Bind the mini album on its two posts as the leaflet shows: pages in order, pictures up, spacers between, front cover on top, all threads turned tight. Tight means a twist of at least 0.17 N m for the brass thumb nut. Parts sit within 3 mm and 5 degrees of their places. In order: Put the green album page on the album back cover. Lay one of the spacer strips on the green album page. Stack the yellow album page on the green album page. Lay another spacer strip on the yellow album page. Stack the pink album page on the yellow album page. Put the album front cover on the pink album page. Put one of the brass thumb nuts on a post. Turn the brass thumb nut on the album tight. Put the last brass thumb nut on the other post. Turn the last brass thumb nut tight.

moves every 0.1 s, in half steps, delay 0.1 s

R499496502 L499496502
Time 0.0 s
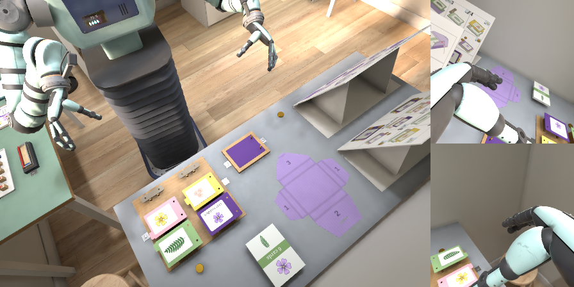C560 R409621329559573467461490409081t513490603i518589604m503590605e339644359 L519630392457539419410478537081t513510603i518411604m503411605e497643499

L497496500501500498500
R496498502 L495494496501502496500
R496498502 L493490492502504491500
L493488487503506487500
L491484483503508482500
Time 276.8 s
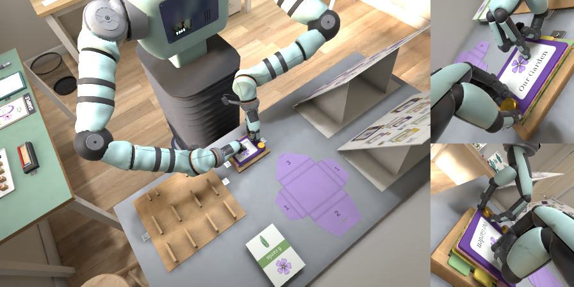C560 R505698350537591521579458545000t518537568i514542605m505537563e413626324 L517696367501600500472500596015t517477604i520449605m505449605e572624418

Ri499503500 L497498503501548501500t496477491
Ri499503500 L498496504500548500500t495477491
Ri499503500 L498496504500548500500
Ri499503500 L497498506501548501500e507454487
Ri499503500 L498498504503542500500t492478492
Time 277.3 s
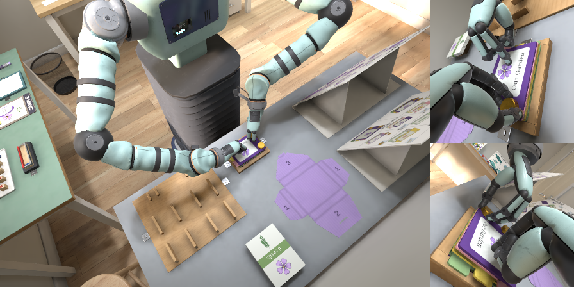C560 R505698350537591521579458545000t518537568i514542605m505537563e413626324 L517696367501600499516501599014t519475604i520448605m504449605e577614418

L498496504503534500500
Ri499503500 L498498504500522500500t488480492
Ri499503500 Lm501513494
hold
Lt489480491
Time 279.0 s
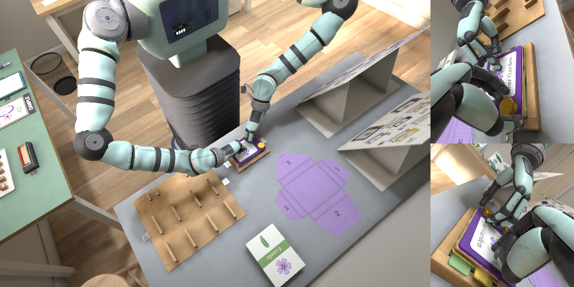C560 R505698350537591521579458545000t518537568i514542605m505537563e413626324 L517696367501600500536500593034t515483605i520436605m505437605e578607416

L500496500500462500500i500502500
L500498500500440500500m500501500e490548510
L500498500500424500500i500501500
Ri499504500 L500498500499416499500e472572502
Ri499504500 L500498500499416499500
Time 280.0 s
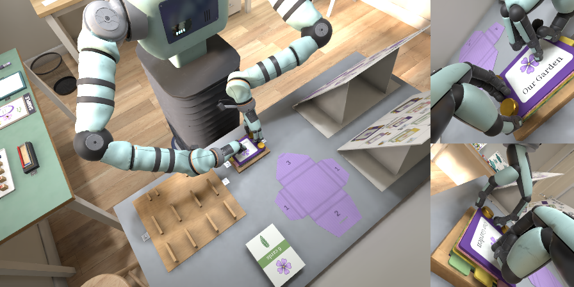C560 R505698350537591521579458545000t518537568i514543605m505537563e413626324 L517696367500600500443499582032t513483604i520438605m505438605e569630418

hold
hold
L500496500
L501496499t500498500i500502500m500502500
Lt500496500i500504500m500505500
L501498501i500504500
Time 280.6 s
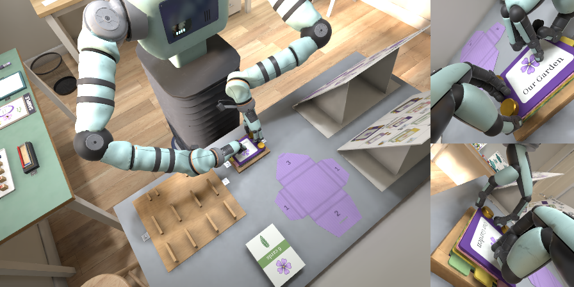C560 R505698350537591521579458545000t518537568i514543605m505537563e413626324 L517696367500600500443500582031t513483604i520439605m505438605e568631417

Lt499496500i500504500m500505500
Lt499501500i500504500m500505500
Li500504500m500505500
Li500504500m500505500
Li500504500m500505500
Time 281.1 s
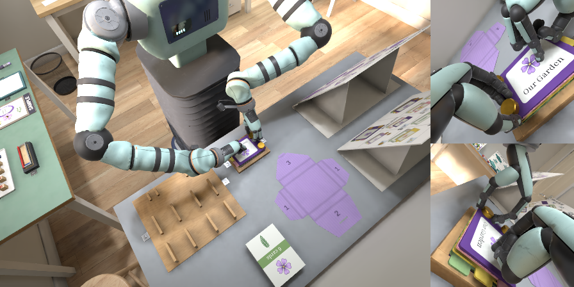C560 R505698350537591521579458545000t518537568i514543605m505537563e413626324 L517696367500600500443500582023t513481605i520445605m505446605e568631417

Li500504500m501500500
Li500505500m500499500
Li500503500
Lt501490498i499503498m499506498
Lt502482496i498507497m499510496
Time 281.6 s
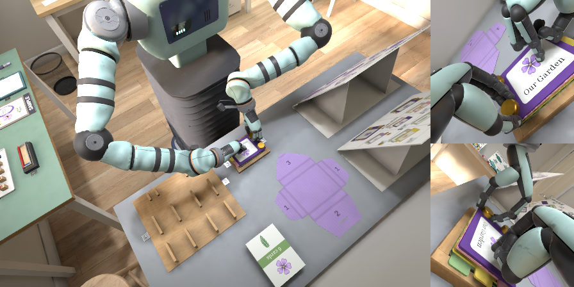C560 R505698350537591521579458545000t518537568i514543605m505537563e413626324 L518696366500600500443500582021t513482604i520449606m505447606e568630417

Ri500503500 Lt502475492i498511495m499513494
Ri500503500 L500498503500502500500t501482495i499509497m500509496
Ri500503500 L499498501500514500500t502482495i499510497m500510496
Ri499503500 L499496501500526500500
Ri499503500 L497496503500536500500
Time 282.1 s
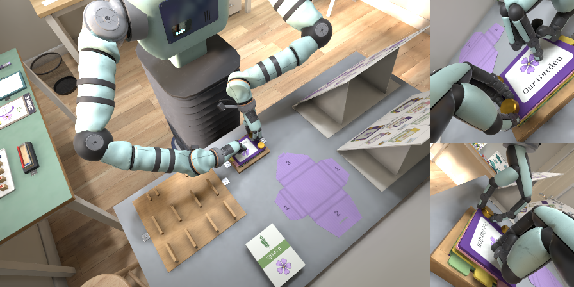C560 R505698350537591521579458545000t518537568i514543605m505537563e413626324 L517696366500600500447500585017t512479604i521449605m505449605e569630418

Ri499503500 L497498503500544500500e521460499
L497498503500548500500
L497496503501546501500t498481494i497510496
Ri499504500 L496496504501546501500t497479492i497511495m500510495
Ri499504500 L496498504500546500500t496477492i497513495m500511495e516460496
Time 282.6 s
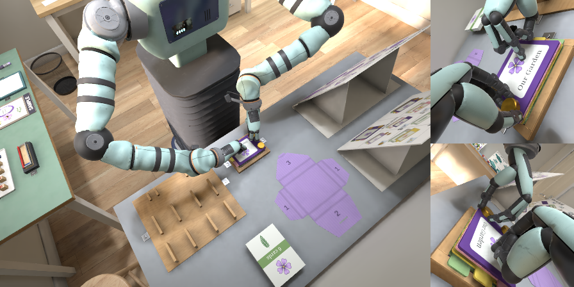C560 R505698350537591521579458545000t518537568i514542605m505537563e413626324 L518696367501600500484500599015t517477604i521449605m504450605e575620418

Ri499504500 L496496504501540501500t496477491i497515494m500512494
Ri499504500 L496496504501532501500t495477491m501512494
Ri499505500 L496496504501520501500t494478491
Ri499505500
Ri499505500 Lt492478491
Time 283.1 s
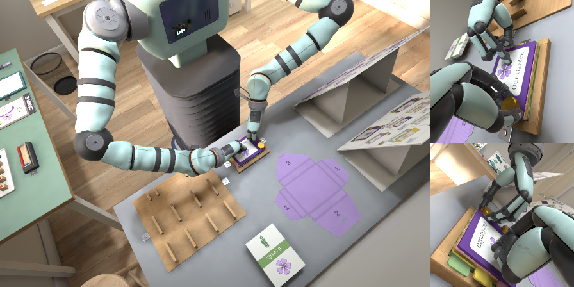C560 R505698350537591521579458545000t518537568i514542605m505537563e413626324 L518696367501600500516500599014t518476604i520448605m504451605e577613418

Ri499505500
Ri499505500 Lt494483494i498511496m500509496
Ri499505500 Lt497494499i499504499m500503499
Ri499505500 Lt500501500i500499500m500499500
Ri499505500 Li500499500m500499500
Ri499505500 Lt500502500i500499500m500498500
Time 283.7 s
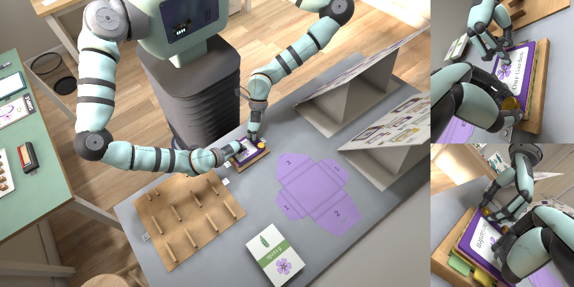C560 R505698350537591521579458545000t518537568i514542605m505537563e413626324 L518696367501600500516500599017t519478604i521446606m504449605e578612418

Ri499505500 Lt500502500i500499500m501498500
L494498503500500500500t499506500i500494499m501494499
Ri499505500 L499498501t497506500i499492500m501490499
Ri499504500 Lt496504500m501490499
Lt496502500m501494500
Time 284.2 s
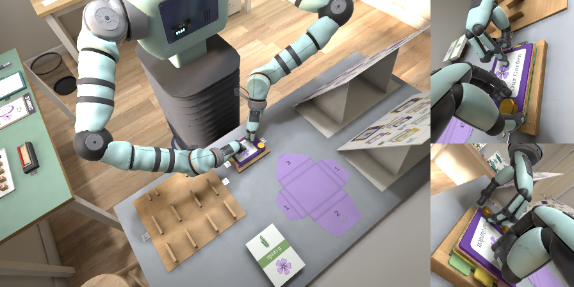C560 R505698350537591521579458545000t518537568i514543605m505537563e413626324 L517696367500600500517500599030t517483604i520440605m505440605e577612417

L501496501t497500500m500499500
Ri499504500 L501482501
R500498503i499504500 L499464501t498503500i500497499m500499500
R500486503 L500452503497498500500t499508500i500491499m500493500
R499472501i499504500 L508444506493498501500t499509500i500490500m500491500e515464510
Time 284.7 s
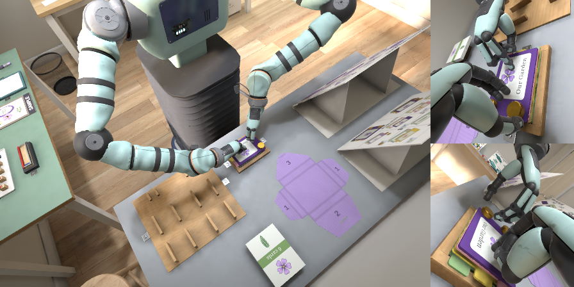C560 R505697350537591521579458545000t518537568i514543605m505537563e413626324 L517691367500600500516500599036t513485604i520437605m505436605e578610417

R493462498499502501500i500501500 L533448518489496503500
R483458494500508503500i500498500 L563458534486496502500
R471462489498516504500 L581470545484496501500
R459466483497524506500i500499500 L587482547486494502500e543478606
R450468476498530507500 L578488542487496501500
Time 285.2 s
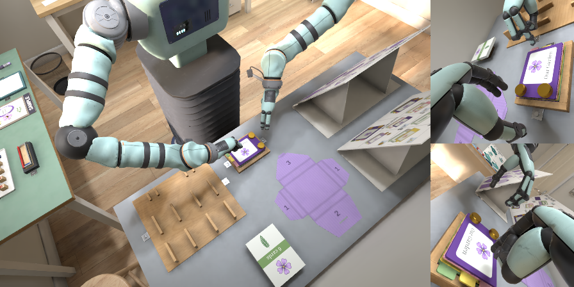C560 R500688347536592516584460538000t518537568i514541605m505537563e408617321 L531680374499599488512512598052t512493604i520428605m505428605e588602433

R446468472500532508500 L564490536490496501500
R446470472498530510500 L546492525493496501500
R450470473497528508500 L529496516
R457474478497526506500 L517498509499500499500
R464480482498520504500
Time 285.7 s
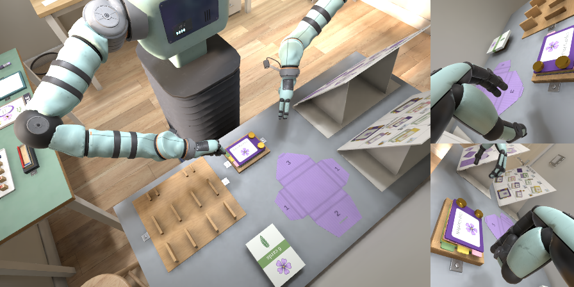C560 R486680339532595504594468513000t518537568i515540604m505537563e393605322 L545679381498598481510519598052t512493604i520428605m505428605e593598453

R475486488498514504500
R485490493500510503500
R492494497
hold
hold
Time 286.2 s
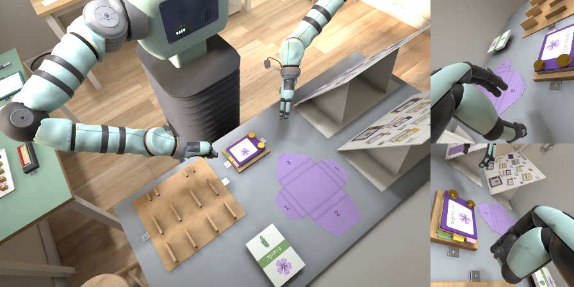C560 R481678336530595501595470504000t518537568i515540604m505537563e387601324 L545679381499598481510519598052t512493604i520428605m505428605e593598454

hold
hold
L497496500
L497496500499500501500
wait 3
L499498501
